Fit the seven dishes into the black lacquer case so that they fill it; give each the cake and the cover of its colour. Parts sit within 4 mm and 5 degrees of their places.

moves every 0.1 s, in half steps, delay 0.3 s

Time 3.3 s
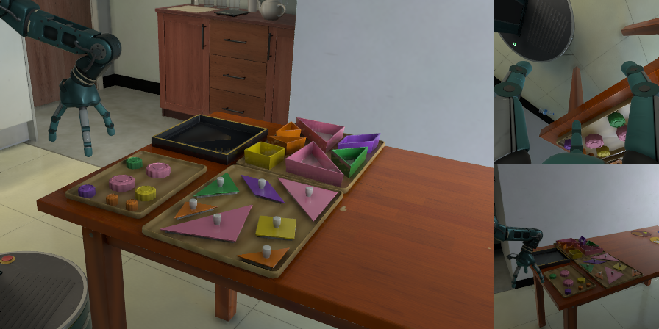C524 R399625555500600500599500488148t500416653i573542653m427542653e356541562

hold
R500496500499500496500t500506500i495497500m505497500
R500492500499500491500t500512500i490494500m510494500
R500486500499498485500t500511500i490494500m510494500
R502480501497494480500t500509500i491495500m509495500
R513480500497482484500t500506500i491495500m509495500
R530486498496466494500t500505500i491495500m509495500
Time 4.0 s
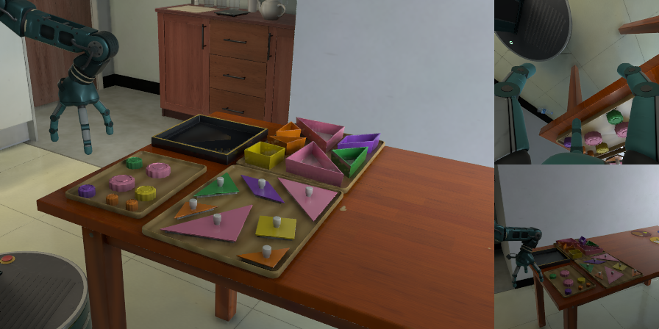C524 R399624555504600500599496488134t500424653i565538653m435538653e354541562

R548488496493450502500t500505500i491495500m509495500
R561486496492438504500t500507500i491495500m509495500
R566480498492432506500t500508500i491495500m509495500
R566476500492430506500t500508500i490494500m510494500
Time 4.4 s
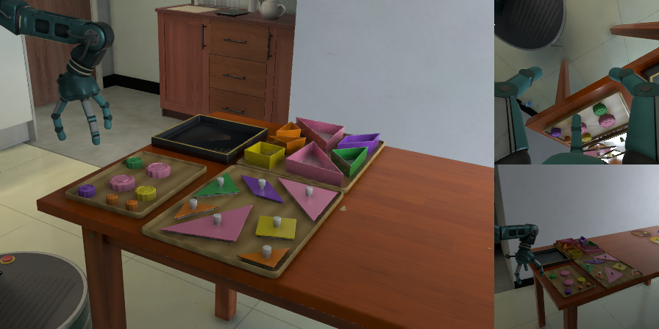C524 R403620555513599499599487507113t500433653i555532653m445532653e349542563

R564474500492428506500t500508500i490494500m510494500
R563472497494428506500t500508500i490494500m510494500
R565472498494428504500t500508500i490494500m510494500
R566472498494428504500t500508500i489494500m511494500
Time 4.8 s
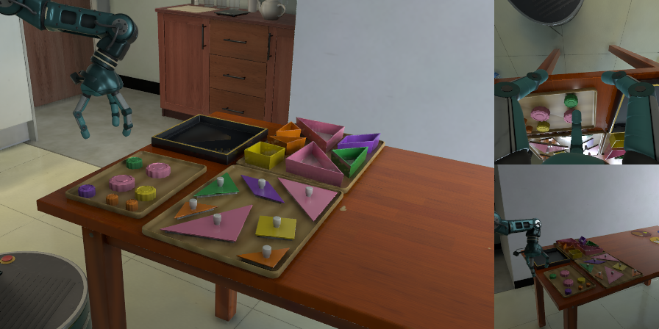C524 R417616554510599499583492555090t500442653i544525653m456525653e361539564

R566472498496428505500t500511500i489494500m511494500
R565472498496430505500t500512500i494496500m506496500
R562472499497430503500t500512500i495497500m505497500
R562472499497428503500t500513500i496498500m504498500
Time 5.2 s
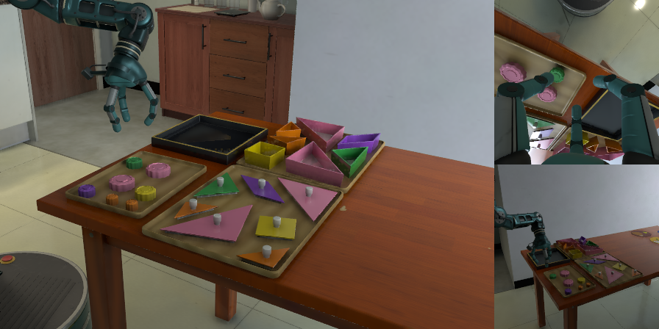C524 R430611554507600499549497587068t500451653i534520653m466520653e370536566

R564470500497428503500t500504499i494496498m506496498
R565470498497428501500t500510496i485491494m515491494
R565470498499428502500t500504500i499500500m501500500
R563472497499430502500t500507499i495497499m505497499
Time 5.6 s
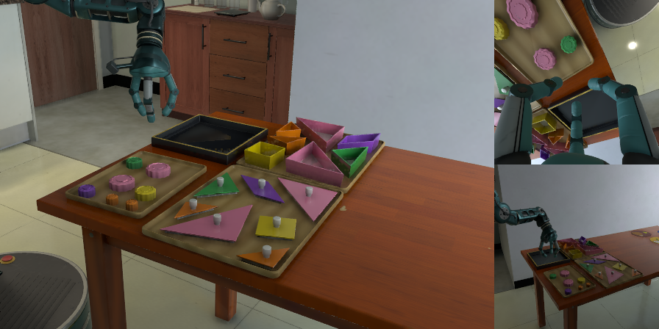C524 R445604553503600500491501600044t500467653i526515653m474515653e377533567

R558474497499436502500t500498502i507504503m493504503
R550478497499442502500t500499501
R535482498500458500500
R520490499500478500500
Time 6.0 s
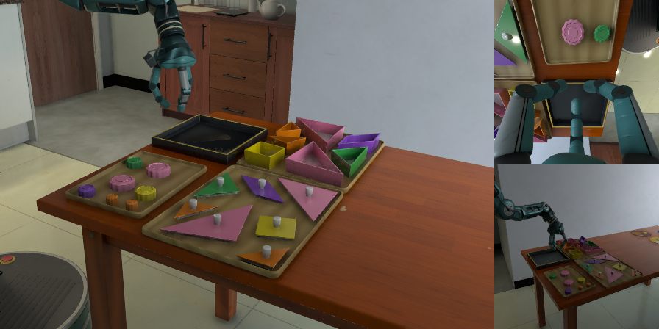C524 R459598552501600500442501581030t500474652i519511651m481511651e382530566

R508496501500492500500
hold
hold
R498500499500500500500
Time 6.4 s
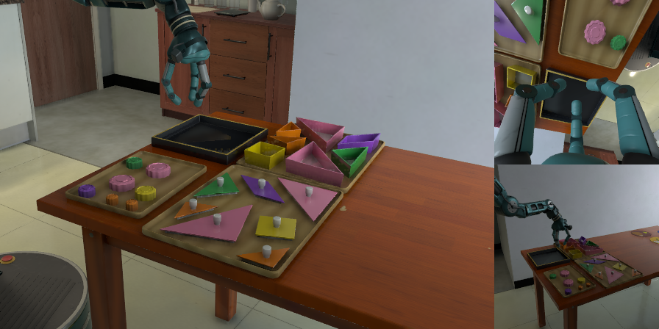C524 R466594552500600500423500563038t500472653i524514653m476514653e387527564

R498506499
R500518500e500518500
R500534500e500536500
R500546500e500544500
R500554500e503542499
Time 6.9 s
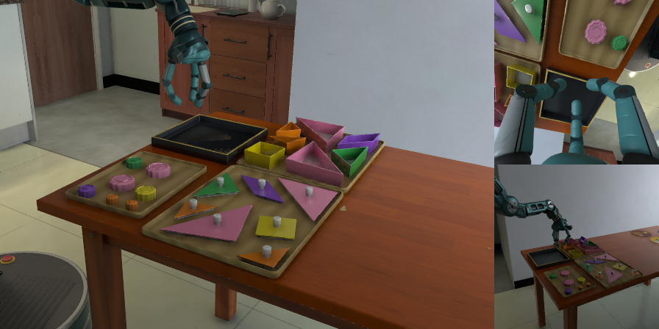C524 R466595552500600500422500563039t500472653i524514653m476514653e387527564

R500550500e502542501
R500542500e500542500
R500538500e500542500
R500540500e500542500
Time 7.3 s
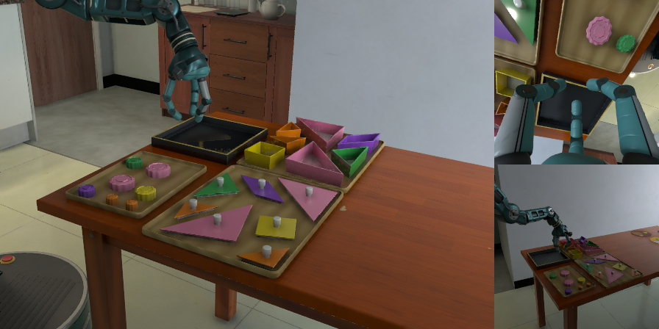C524 R466604552500600500422500563039t500472653i524514653m476514653e387535564

R500534500e498544499
R500520500e498534499
hold
hold
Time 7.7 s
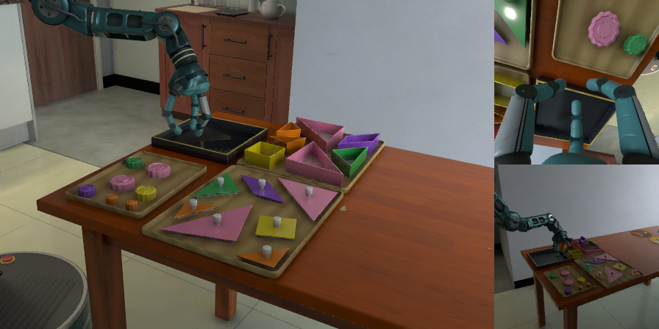C524 R466615552500600500423500563039t500472653i524514653m476514653e387544564

hold
R500500500
hold
B501500504
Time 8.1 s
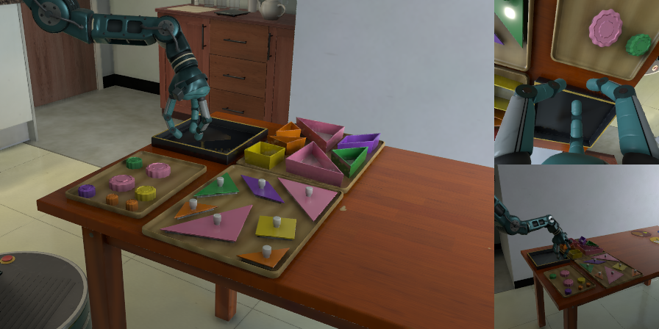C524 R466616552500600500423500563039t500472653i524514653m476514653e387548564

B502500513
B505500527
R501500503 B507500540
B509500552
R501502503 B511501561
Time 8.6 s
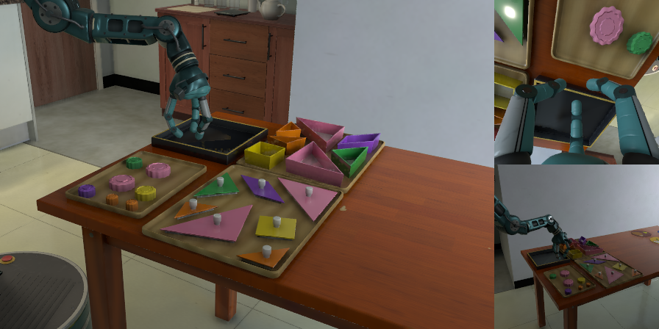C524 R466616554500600500422500562039t500472653i524514653m476514653e387548565

R499502502500498500500 B513501569
R499500502 B513501573
R499500502 B513501575
B514501575
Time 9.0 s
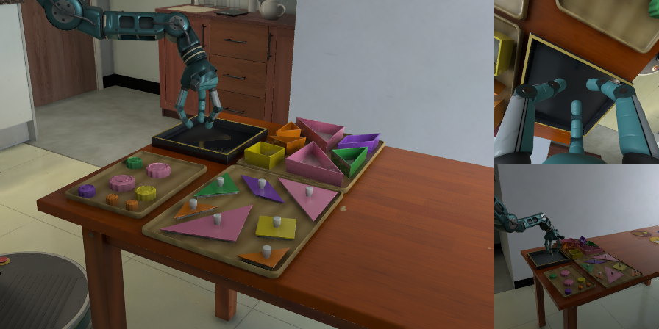C524 R470616572500600500415500552039t500472653i524514653m476514653e390548575

B514501573
B512501569
B511501561
B509501551
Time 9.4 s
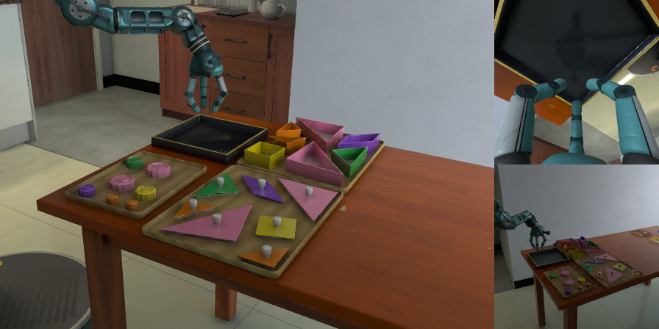C524 R470616610500600500404500529039t500472653i524514653m476514653e392548591

R501498498 B507500540
B505500528
R501500496 B503500515
R501500496500502500500 B504500500
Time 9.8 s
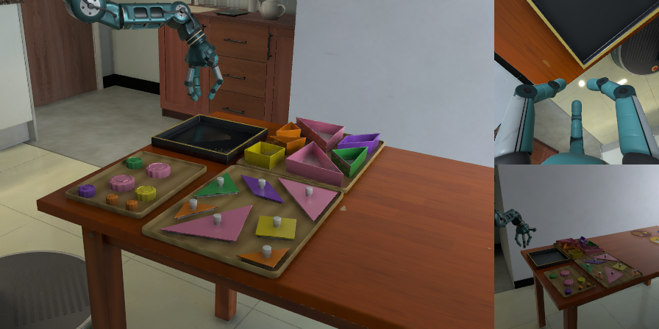C524 R464616638500600500401500510039t500472653i524514653m476514653e391548605

B512500485
B524500468
R506504500 B536499452
B545498439
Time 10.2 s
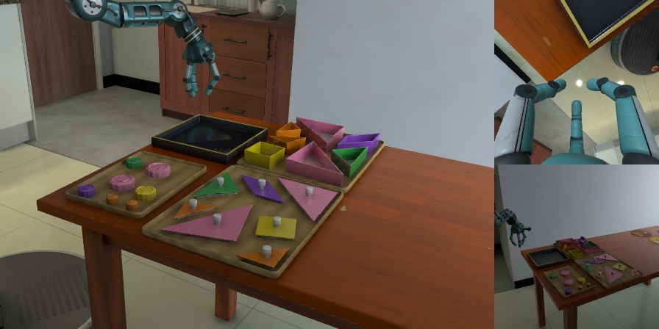C524 R462616645500600500400500506039t500472653i524514653m476514653e391548608

R509506499 B552497432
B555497429
B554497430
R497498497 B550497434
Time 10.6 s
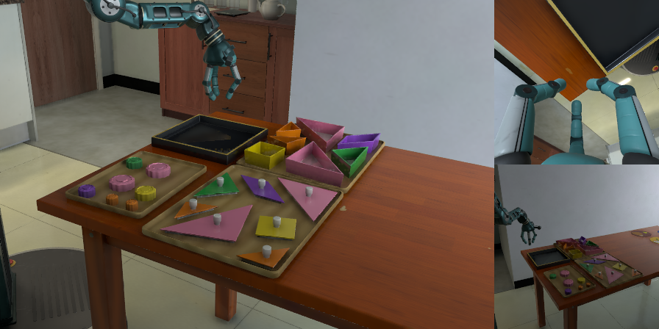C524 R479615636501600500401501516039t500472653i524514653m476514653e408548607

B543497443
B534498456
B523499472
R495496502 B510499488
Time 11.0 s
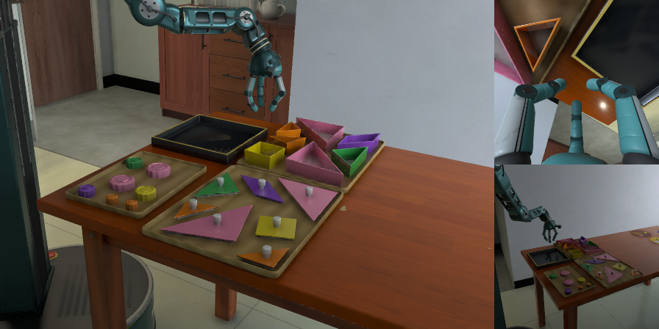C524 R515616611500600500408500538039t500472653i524514653m476514653e436548599

R494494504
R492494504
hold
hold
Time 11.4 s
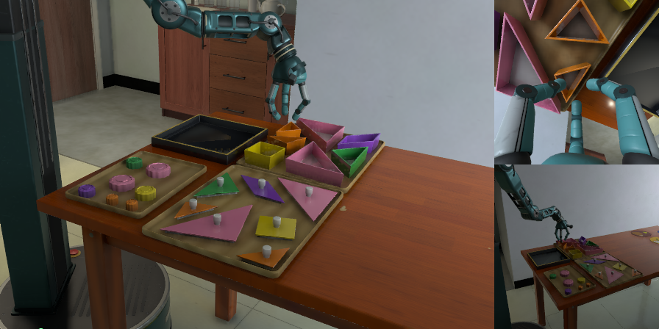C524 R528617598499600500412500547039t500472653i524514653m476514653e448548594

hold
hold
hold
hold
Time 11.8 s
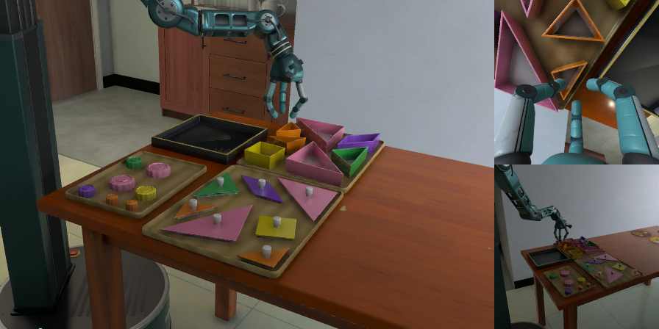C524 R526616599500600500412500547039t500472653i524514653m476514653e447548594

R499504504t500505500i495497500m505497500
R502512507
R504524512500498500500t500506500
R503532514t500506500i495497500m505497500
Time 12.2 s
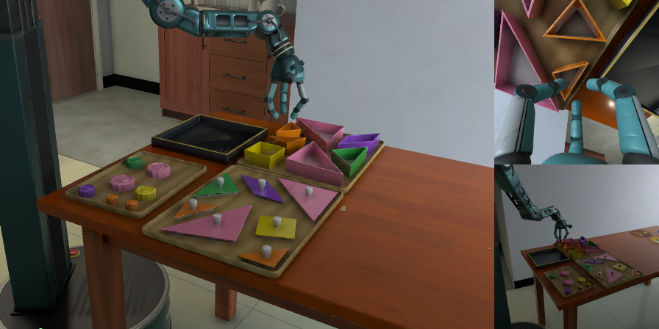C524 R527616599500600500412500547039t500472653i524514653m476514653e447548594

R500538511500498500500t500505500i495497500m505497500
R499538504t500505500i495497500m505497500
R500530500t500505500i495497500m505497500
R501518498t500505500i495497500m505497500
